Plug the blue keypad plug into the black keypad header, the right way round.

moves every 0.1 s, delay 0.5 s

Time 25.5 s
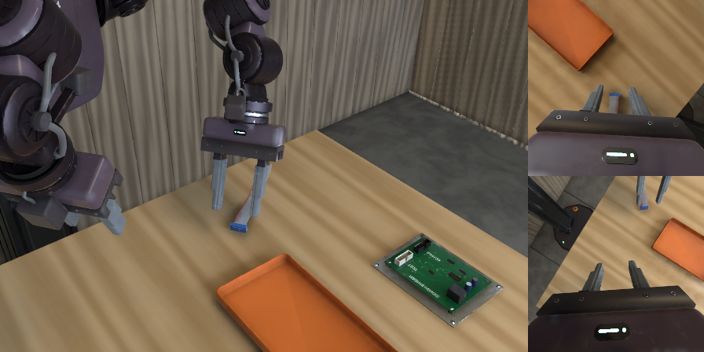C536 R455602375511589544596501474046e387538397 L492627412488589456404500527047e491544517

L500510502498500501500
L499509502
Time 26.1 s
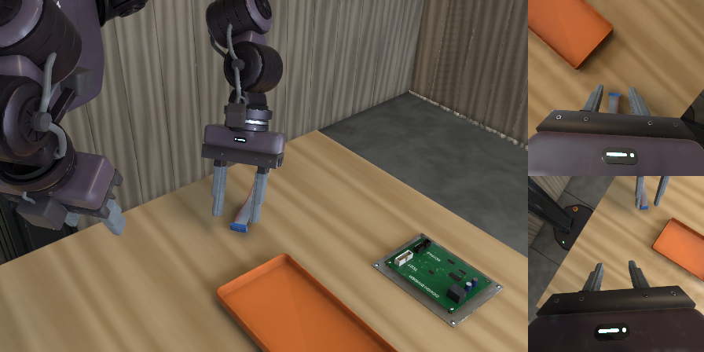C536 R455602375511589544596501474046e387538397 L492631412487588455404500527047e493546517

hold
hold
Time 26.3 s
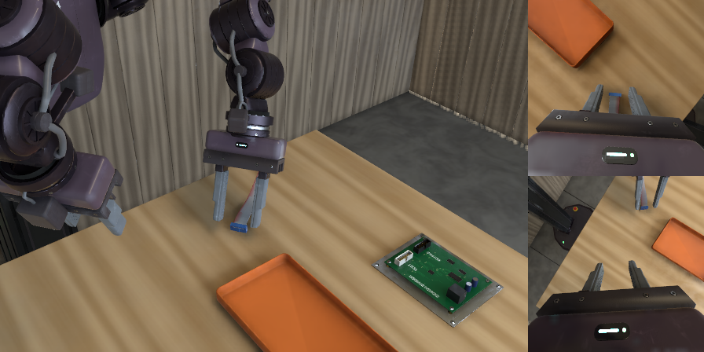C536 R455602375511589544596501474046e387538397 L492634412487588454404500527047e494547517

hold
hold
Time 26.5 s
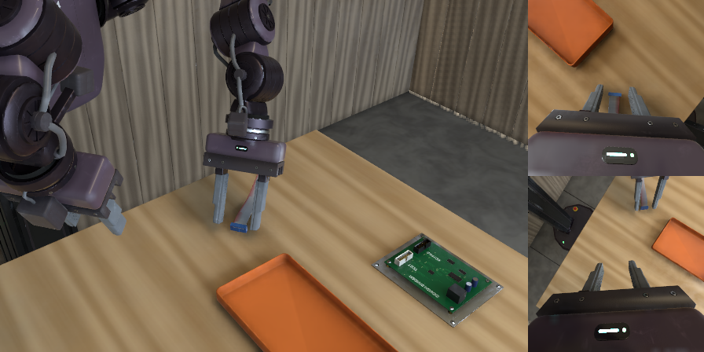C536 R455602375511589544596501474046e387538397 L492635412487588454404500527047e494548517

L499499501500500500460
L499499501500500500460
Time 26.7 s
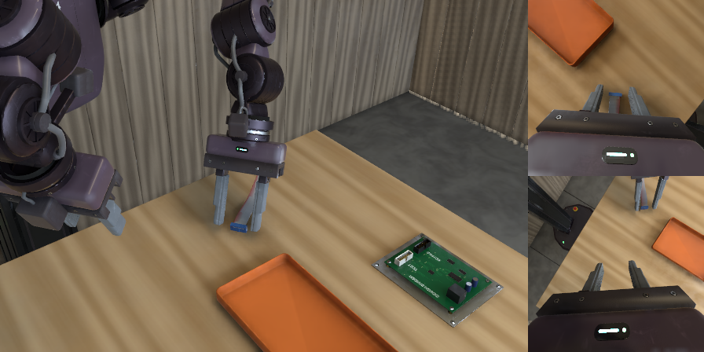C536 R455602375511589544596501474046e387538397 L492635412487588453404500527047e495549518

L499499501500500500460
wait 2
L500500501500500500469
hold
